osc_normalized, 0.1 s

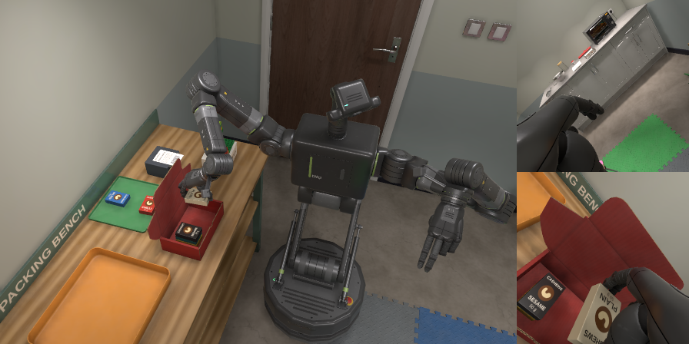R 299 -457 204, -17 3 -98, 8 -100 -4, 79, tips 15 0 124, 24 93 126, 7 94 125, -10 43 55, -22 42 51. L 445 281 418, 21 -1 -98, -97 15 -21, 96, tips 15 12 123, 24 -106 124, 6 -106 125, -10 -40 66, -21 -39 60. Base. Camera 1175 45 1311, -68 -21 -70, -32 95 2

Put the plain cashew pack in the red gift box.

[-0.025, -0.018, -0.132, 0.000, 0.000, 0.000, -0.34, 0.000, 0.000, 0.000, 0.000, 0.000, 0.000, 0.000, 0.000, 0.000, 0.000, 0.000, 0.000, 0.000, 0.000, 0.000, 0.000, 0.000, 0.000, 0.000, 0.000, 0.000, -1.00, 0.000, 0.000, 0.000, 0.000, 0.000, 0.000, 0.000, 0.000, 0.000, 0.000, 0.000, 0.000, 0.000, 0.000, 0.000, 0.000, 0.000, 0.000]
